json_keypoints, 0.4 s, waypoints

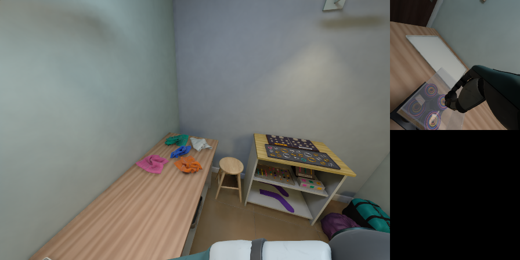R 99 424 957, 1 0 -100, 11 99 0, 11, tips 15 28 125, 15 64 125, 7 45 62. Base. Camera 31 177 1530, 90 4 -44, 4 -100 0
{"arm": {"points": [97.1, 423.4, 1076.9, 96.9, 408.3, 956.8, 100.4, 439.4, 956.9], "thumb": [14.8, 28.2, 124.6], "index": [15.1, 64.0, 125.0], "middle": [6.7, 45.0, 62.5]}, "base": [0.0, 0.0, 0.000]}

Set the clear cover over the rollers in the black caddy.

{"arm": {"points": [92.9, 424.5, 1075.5, 92.6, 414.7, 955.5, 94.7, 434.6, 955.5], "thumb": [16.3, 42.0, 121.2], "index": [16.9, 51.8, 121.2], "middle": [6.7, 45.0, 62.4]}}
